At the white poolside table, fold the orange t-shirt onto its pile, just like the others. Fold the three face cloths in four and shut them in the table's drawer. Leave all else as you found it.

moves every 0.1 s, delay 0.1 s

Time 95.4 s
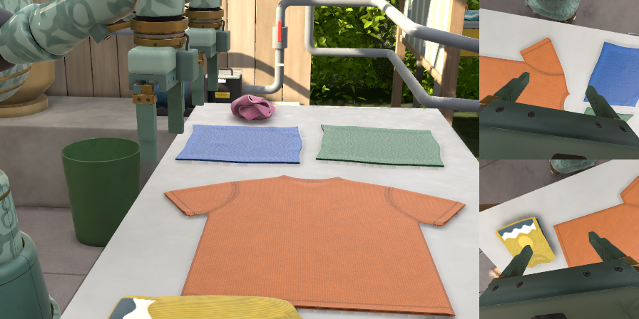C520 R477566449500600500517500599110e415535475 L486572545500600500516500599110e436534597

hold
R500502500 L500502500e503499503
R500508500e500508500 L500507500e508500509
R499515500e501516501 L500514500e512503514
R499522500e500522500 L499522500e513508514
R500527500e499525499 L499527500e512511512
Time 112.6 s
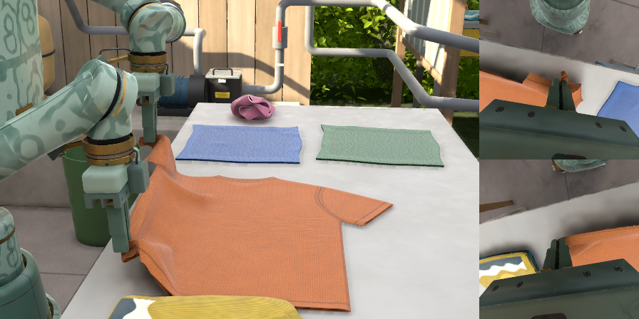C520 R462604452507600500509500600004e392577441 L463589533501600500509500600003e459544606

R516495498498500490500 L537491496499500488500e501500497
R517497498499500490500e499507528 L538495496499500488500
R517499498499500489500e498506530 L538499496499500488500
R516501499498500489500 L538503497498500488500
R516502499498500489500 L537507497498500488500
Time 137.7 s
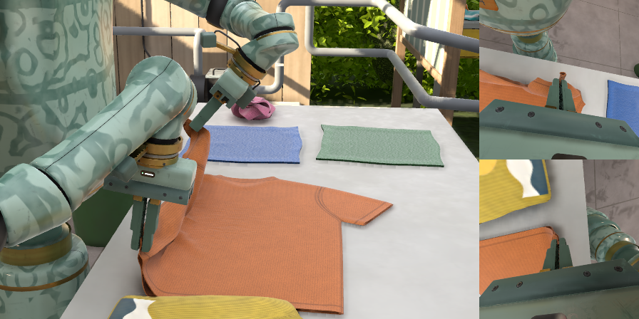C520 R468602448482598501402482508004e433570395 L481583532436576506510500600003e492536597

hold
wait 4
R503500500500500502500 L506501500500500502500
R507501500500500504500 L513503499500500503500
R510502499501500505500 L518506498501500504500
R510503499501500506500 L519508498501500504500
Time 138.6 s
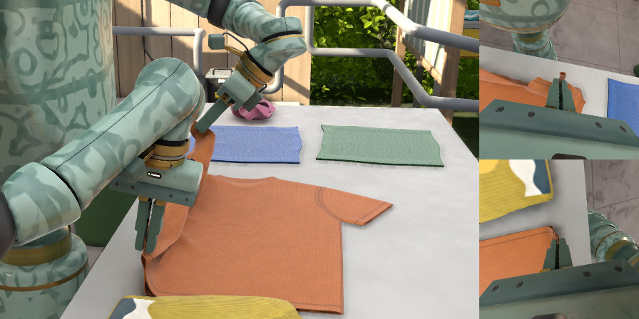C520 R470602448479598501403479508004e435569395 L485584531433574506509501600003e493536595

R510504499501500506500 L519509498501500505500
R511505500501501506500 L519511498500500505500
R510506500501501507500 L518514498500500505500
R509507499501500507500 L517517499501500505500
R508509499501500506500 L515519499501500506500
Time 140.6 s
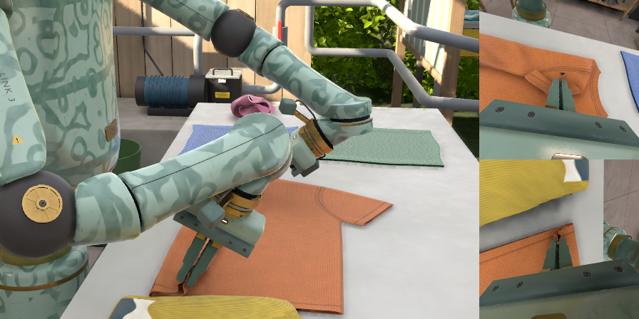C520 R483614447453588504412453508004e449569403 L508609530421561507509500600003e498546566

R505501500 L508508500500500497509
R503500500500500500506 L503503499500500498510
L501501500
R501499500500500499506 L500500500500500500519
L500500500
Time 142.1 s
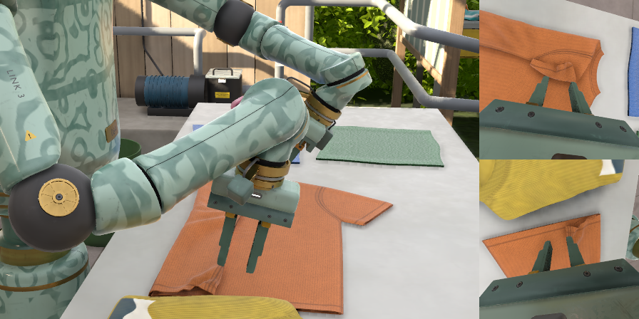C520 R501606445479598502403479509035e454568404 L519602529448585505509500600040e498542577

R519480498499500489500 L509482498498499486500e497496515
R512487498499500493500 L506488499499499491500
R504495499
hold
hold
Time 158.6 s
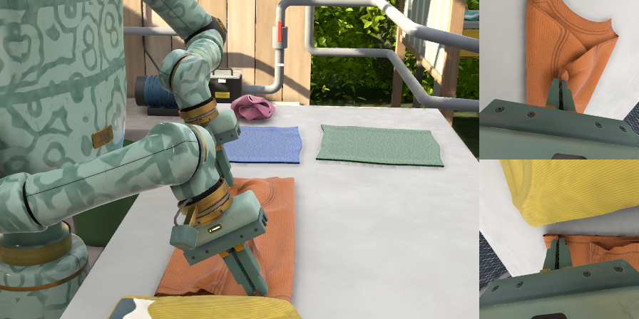C520 R508614440547588496412547508003e412583440 L496611528534594497593466491003e482552602

R493501501500499501510 L495502500500500500510
R494500500500499501505 L496501500500500500505
R497499500500500500506 L497500500500500500504
R498499500 L498499500
R499499500500500500506 L498499501500500500506
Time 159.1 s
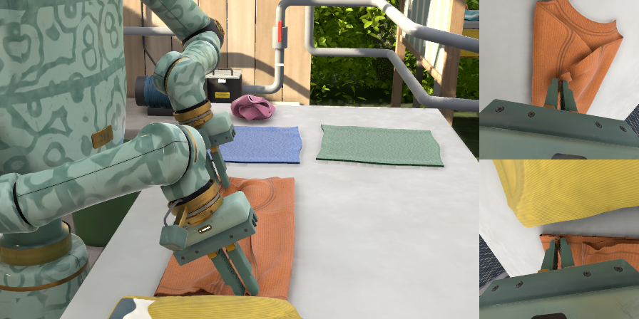C520 R505615440547588496412547508012e410583440 L494612528534594497593466491012e480553602

R498498500
R497498500 L498499500
R493499501500500503500 L494499500500500503500
R488499502501500506500 L490499501500500506500
R486498502501500508500 L488499502501500508500
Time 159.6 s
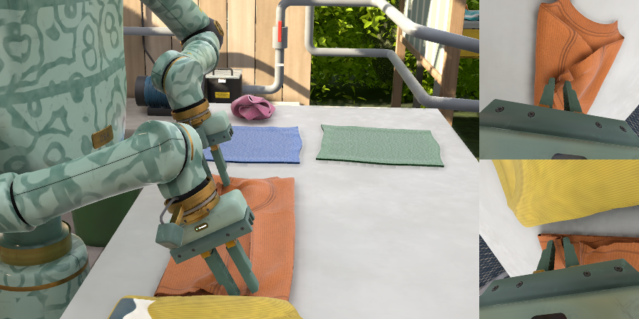C520 R503614440545589496411545508018e409583440 L493611528533594497594467491018e480553602

R486498501501501508500 L488499501501500508500
R486498501501500508500 L487499501501500508500
R485497501501500508508 L489497500501500508508
R485488501501502509500 L496487498501500508500
R486478502501503510508e517497474 L504477495501500508515
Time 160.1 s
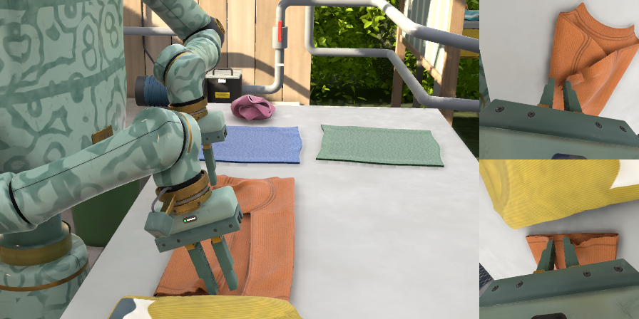C520 R496613441532595497406532509024e410583436 L486611529519598498598481491018e481552602

R486473502501504510500e523495464 L508472493501500508500
R486473501502504510508e527491456 L508471492501500508507
R486472502502504510500e532484446 L507471493501500508500
R488473502502504510500e537472435 L507473494501500507500
R491483500502503507500e526476453 L505483496500500505500
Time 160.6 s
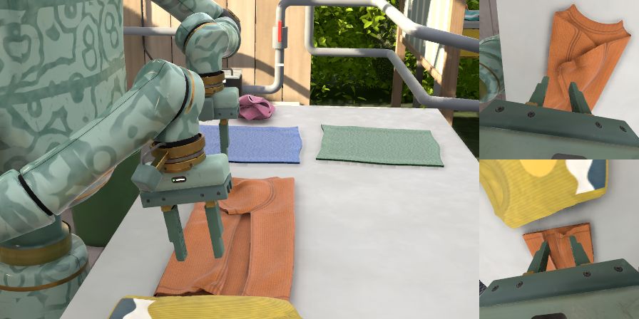C520 R488600442515599498402515515040e422579417 L490597526505600500600495491040e491548598

hold
R498499500
hold
hold
hold
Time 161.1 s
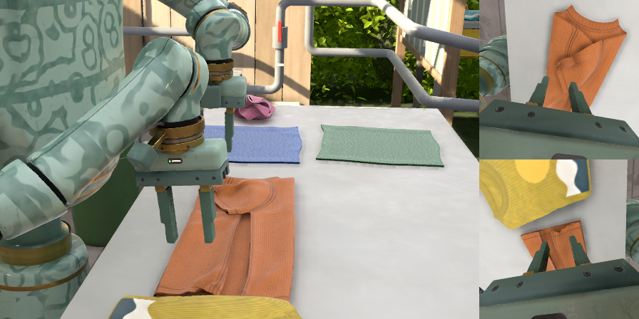C520 R486596442509600499402509518040e428573405 L491592525500600500600500491040e494545597

hold
L500500500
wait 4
B500500499
R501500501500499500500 B499501497
R502500501 B499501496
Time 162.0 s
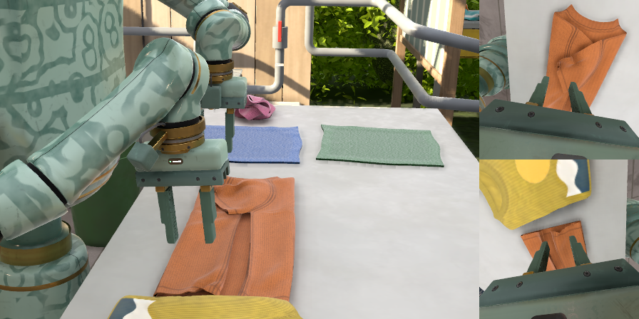C520 R486596442509600499402509518040e428573405 L491592524500600500600500491040e494545597

R503499501500499500500 B499501495
R504499501500499500500 B499501494
R504500501500498500500 B498502492
R504500502 B498502491
R505499503499498500500 B497503490
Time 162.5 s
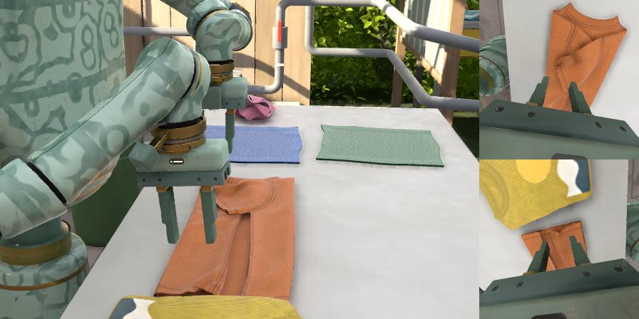C520 R486596441509600499402509517040e427573406 L491592523500600500599500489040e496545596

R506499503500498500500 B497503489
R507500503500497500500 B497503487
R507500503500497500500 B497503486
R508500503500497500500 B497503485
R508499503500497500500 B496504484
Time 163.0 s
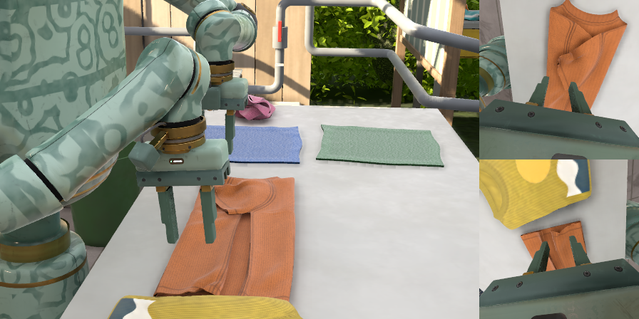C520 R486596442508600498402509517040e426573409 L491592522500600500599500485040e499545594

R509499504500497500500 B496504483
R509499504500496500500 B496504482
R510500504500496500500 B496504482
R511500504500496500500 B495505481
R511499505500496499500 B495505480
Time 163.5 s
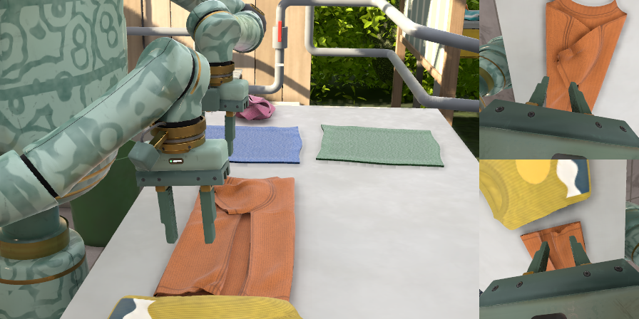C520 R486596442508600498402508517040e423572413 L491592520500600500598500479040e504545591

R511499505500496499500 B495505478
R511500504500496500500 B495505478
R512500504500496500500 B495505477
R513499506500495500500 B495506477
R513499506500495500500 B494506476
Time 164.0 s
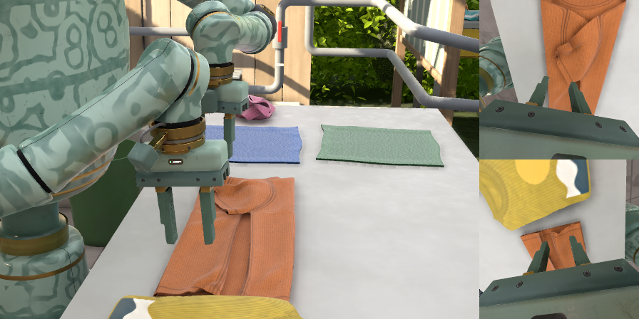C520 R486596442508600498402508518040e420571419 L491592517500600500596500471040e509545587

R513499506500495500500 B494506476
R512499505500495499500 B494506475
R513500505500495499500 B494506475
R513500505500495500500 B494506475
R514499506500495500500e512495503 B494506475
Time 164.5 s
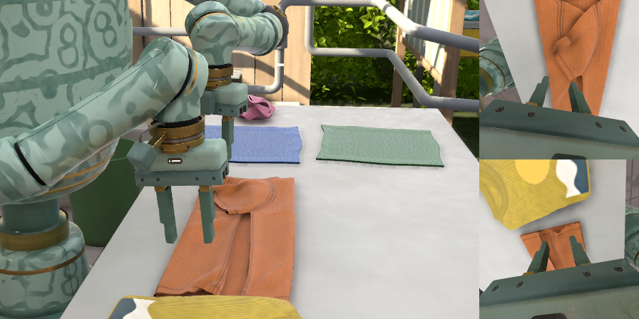C520 R486596442508600499402509517040e417570427 L491592514500600500593500462040e515545582

R513499506500495500500 B494506475
R514499506500495500500 B494506474
R513500506500495500500 B495506474
R514500505500495499500 B494506475
R513500505500495499500 B494506475
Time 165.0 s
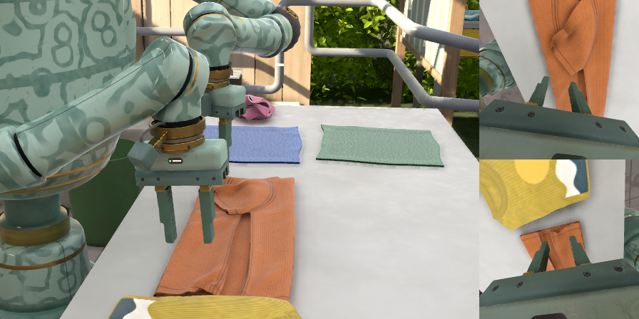C520 R486596442508600499402508517040e415568433 L490592511500600500589500454040e521545576

R513499506500495500500 B494506475
R513499506500495500500 B495506475
R513500505500495500500 B494506476
R513499505500495500500 B494505476
R512499506500495499500 B494505476
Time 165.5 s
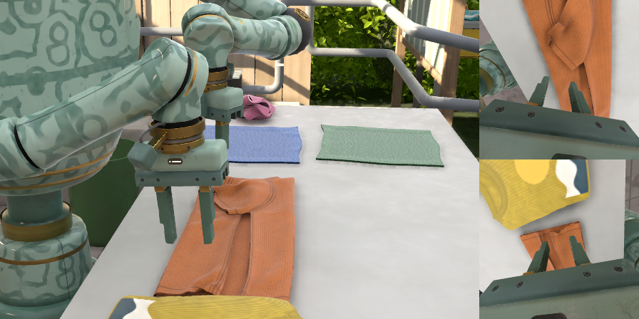C520 R486596442508600499402508517040e414566441 L489592507500600500584500446040e525545570

R512499506500495499500 B495505477
R512500504500496500500 B495506478
R512499505500496500500 B495505478
R511499505499496500500 B495505479
R510499505500496500500 B495505480
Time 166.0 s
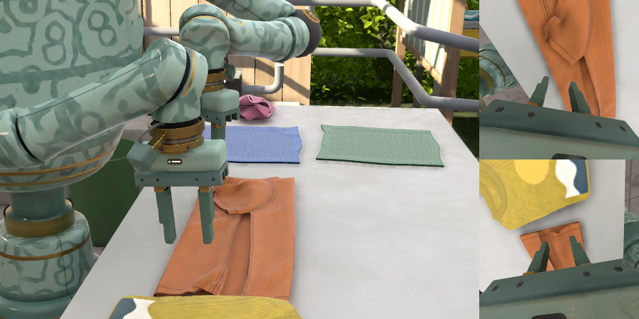C520 R486596442508600499402508517040e413563447 L488592505500600500579500439040e529545564

R510500504500496500500 B496505481
R510500504500496499500 B496504481
R509500504500496499500 B496504482
R508499504500497500500 B496504483
R508499504500497500500e507494500 B496504484
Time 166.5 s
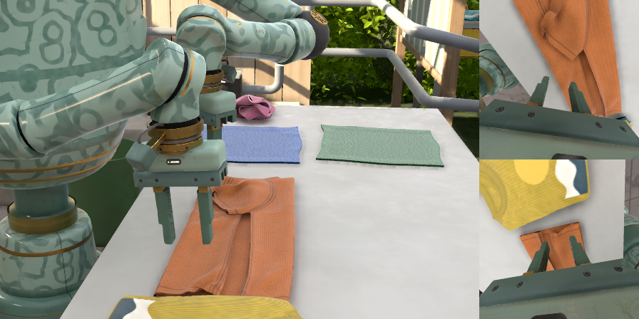C520 R486596442509600499402509517040e412561453 L487592502500600500574500433040e532545559

R508500503500497500500 B496503486
R507500503500497500500 B497503487
R506499503 B497503488
R506499502500498500500 B497503489
R505499502500498500500 B498502490
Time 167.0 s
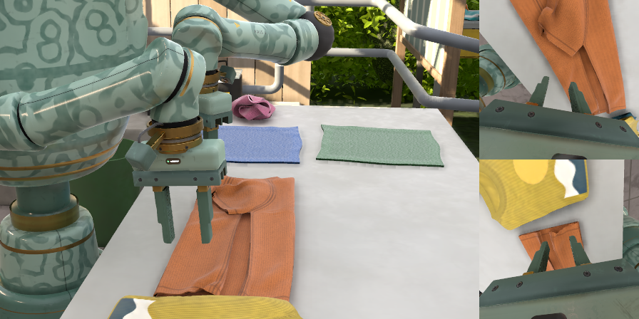C520 R486596442508600499402508517040e412559456 L485592501500600500571500429040e534545555

R504499502499498499500 B498502491
R503500501 B498502492
R503500502500499500500 B499502494
B499501495
R502500500500499500500
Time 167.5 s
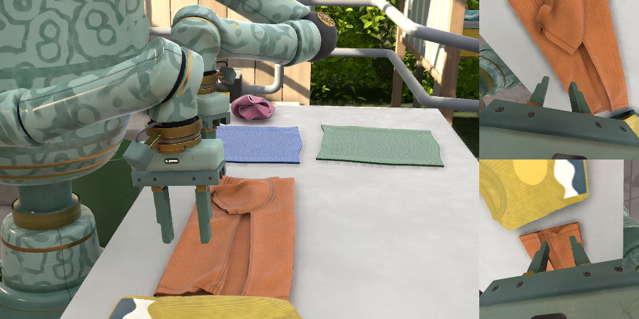C520 R485596442509600498402509517040e412558459 L485592500500600500569500427040e535545552

B499500498
R500499501
hold
hold
hold
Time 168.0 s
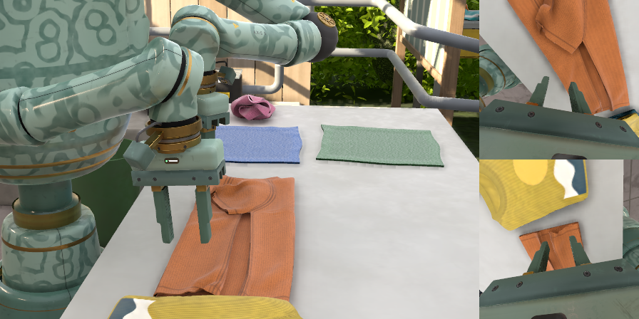C520 R485596442509600498402509517040e412557459 L485592500500600500568500427040e535545552

R499501501501504500500 L507500497500503501500
R498502502501509500500 L514500493500505502500
R498503503502511500500 L518500491500506503500
R498503502502512500500 L518500489500507503500
R497504502502512500500 L519500488500508503500
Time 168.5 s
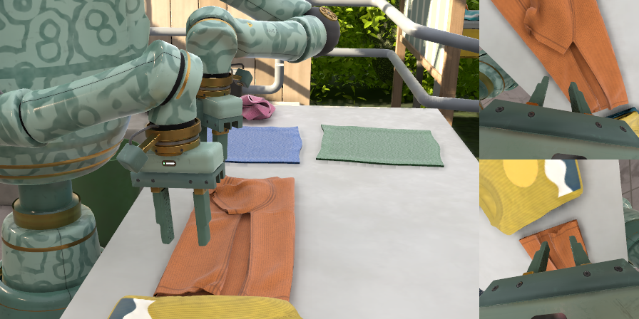C520 R485597443508600500405508529040e412558461 L491593497496600500563502422040e536543554

R497505502502513500500e497503502 L519500486499508503500
R498505502502514499500e498503501 L519501484499508503500
R499505501502515499503e498502501 L519501482500509503500
R499505502503515500500e498502500 L518501480500509503500
R499506501503515500500e498502499 L517501478500509503503
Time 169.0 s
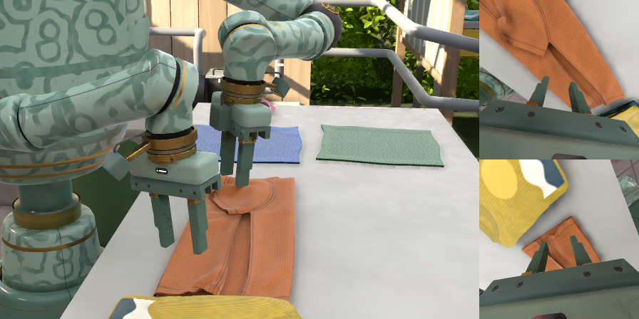C520 R484600444509600501415507553043e411560463 L501593488490600501549505413040e537541554

R499506501502516500500e498503501 L516502476499510503500
R499506502502516500500e498502502 L515502474499510503500
R499506502503516500500e498501501 L513503474500510504500
R499507501503516500500e497501499 L512503473500510504500
R499507500503516499500e497502499 L510504472499509504500
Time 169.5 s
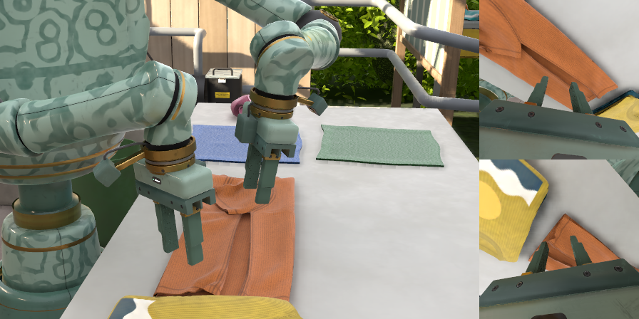C520 R484603444509599504435503576043e410561463 L509594475483599503532508406043e536544546

R500506501503517499503e498503502 L508505471499509503500
R500505501503517500500e499502503 L506506471499510503500
R500506501503516500500e498502501 L505507472499510503500
R500506501502515500500e497502500 L503507472500510504500
R499507501502515500500e498502502 L501508473500509504500
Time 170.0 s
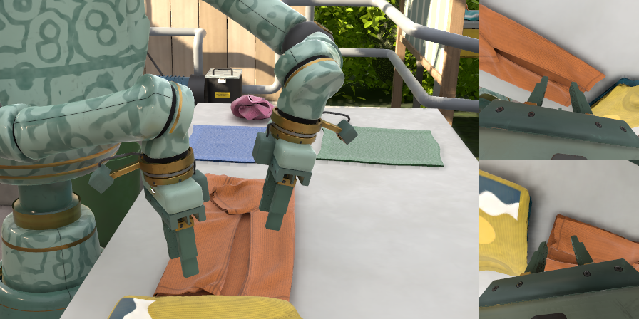C520 R484607444511599506460499592046e410562463 L513597460477597506514509401043e531547531

R499506501503515499500e498502502 L500510474499509503500
R500505501503515499500e497502500 L500511475499509502500
R500505500502514500500e498501498 L498512477499508503500
R500505500502513500500e499501500 L497513479499507503500
R500505500502513500500e498502501 L496515482499507502500
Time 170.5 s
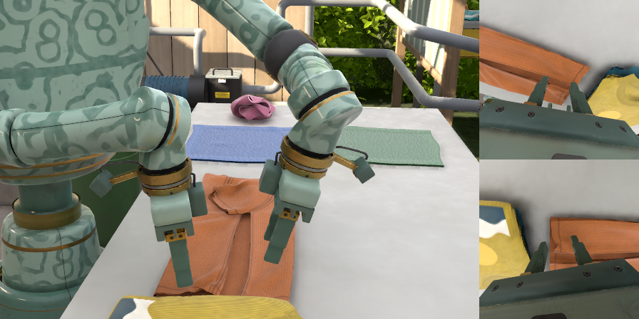C520 R484610445513599507486495599046e408563463 L513603447471595510497509400043e523548515

R500505501502512499500e499502502 L497516486499507502500
R500504500502511500500e498502501 L497517490500505501500
R500503500501510500500e499501501 L496516494
R500502501501506500500 L497511497
hold
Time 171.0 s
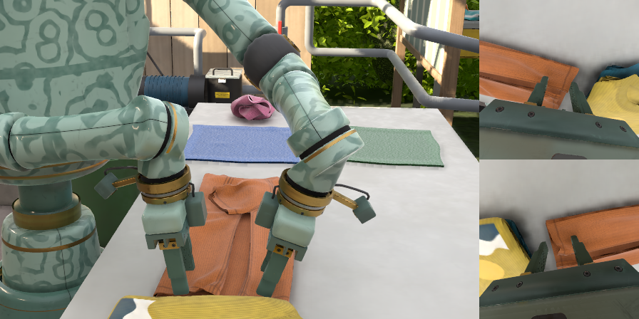C520 R484612445515599507507492599046e408564464 L512611441470595512488509401043e514548505

hold
hold
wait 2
L500499501
R499499500
L500499500
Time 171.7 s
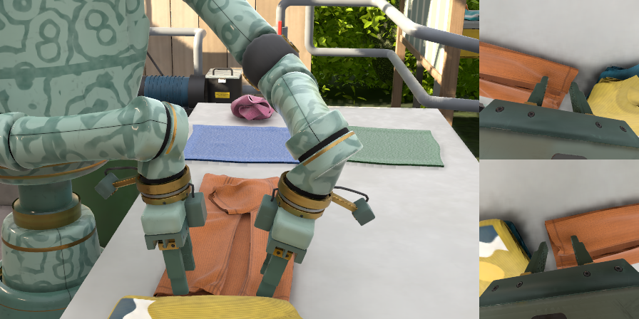C520 R484612445515599508507491599046e408564464 L512612441470595512488509401043e514549505

hold
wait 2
R500502501 L498500498
R500505500e499500499 L497502496
R500507500e498500499 L497504496
R500506499 L497505496
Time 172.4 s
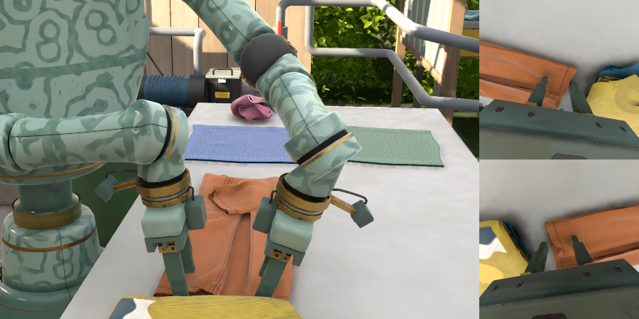C520 R484614445514599508507491599046e408564464 L511612439470595512489509401043e513548504

R500506500 L497506496
R499506500 L498507497
R499506500 L499507499
R500506500e498500498 L499506500
hold
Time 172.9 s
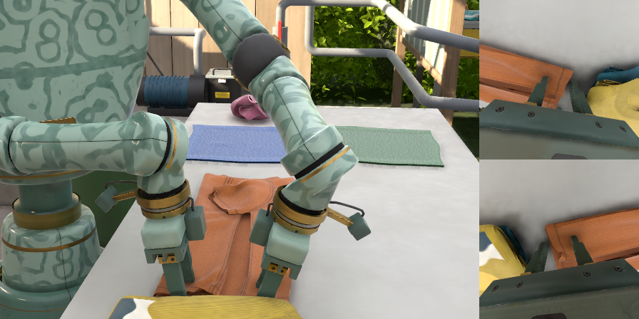C520 R484617445515599508507491599046e408564465 L510616438470595512488509401043e510548501

L500502501500500500503
hold
L500502501500500500503
hold
hold
R500502502 L500502501500500500497
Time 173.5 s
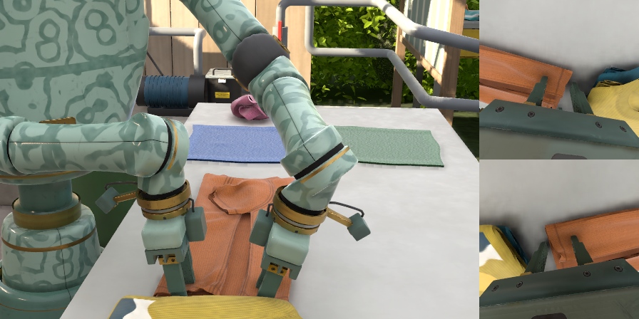C520 R484617445515599507507491599046e407564464 L510616438470595511488508401044e510548501

R500502503500500500491 L500502503500500500491
R500501505 L501501505
R500501505500500500490 L501501505501500500490
R500501505500500500490 L501501505501499500490
R500501505500500500495e498501498 L500501505500500500495
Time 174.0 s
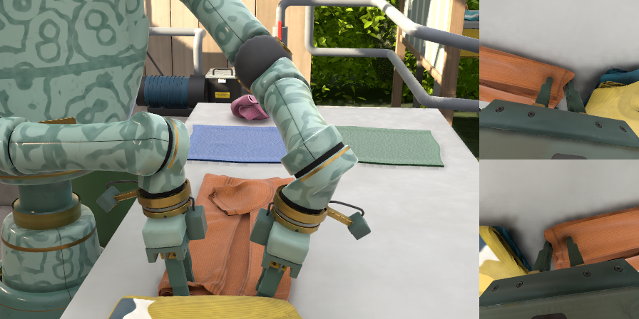C520 R484617446515599507507492599028e407564464 L510616439470595511488508401026e511549502

R500501505 L500501505
R500501504500501500492 L500501505500500500492
R500501505 L500501505
R500501505500500500494 L501501505500500500495
R500501506 L501501505
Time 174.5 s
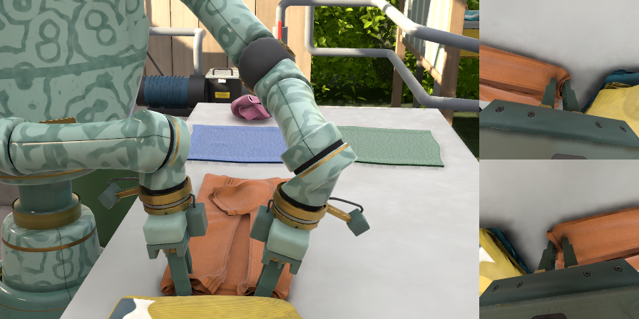C520 R484617448515599507508492599015e406565464 L510616441470595511488508401014e513550505

R500501505 L501501504
L501501503
R500501502
hold
R500501501500500500495 L500501502500500500495
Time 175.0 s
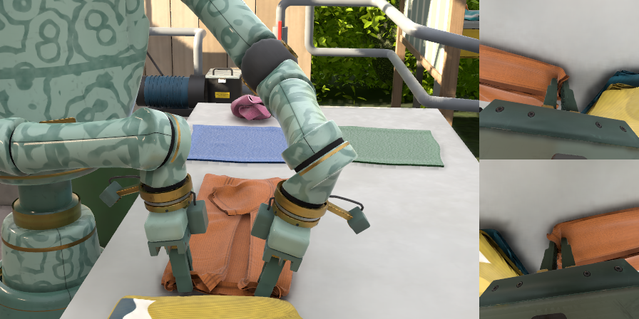C520 R484617450515599507507492599010e406565465 L511616442470595511488508401009e514551507

R500501501500500500495 L500501502500500500495
hold
hold
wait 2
R500493502 L500493503
R500485504 L501485505
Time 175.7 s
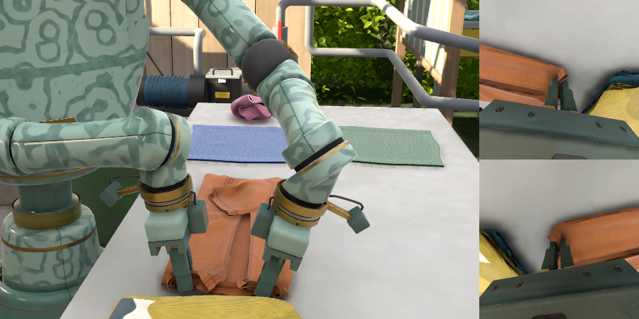C520 R484617450515599507507492599007e406565465 L511615443470595511488508401006e514551507

R500478507499500500500 L501479506499499500500
R500475509e502498501 L501476507498499500500
R501474510498501501500e503497501 L501474510
R501474511e503496497 L501473511499500500500
R501474513498500500500e503496494 L501473513498499500500
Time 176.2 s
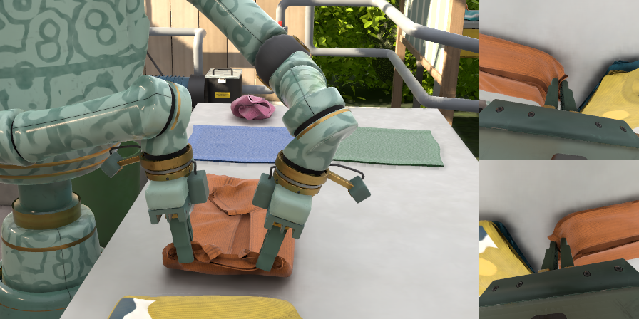C520 R484606453515599505508494599007e407565465 L511605446470595509489506401006e520550514

R501473515 L501473515
R501474517499500501500 L501474518499500501500
R501475518499500501500 L501475518499500501500
R502477519498500500500 L502477519499500501500
R502478520 L502478520499500500500
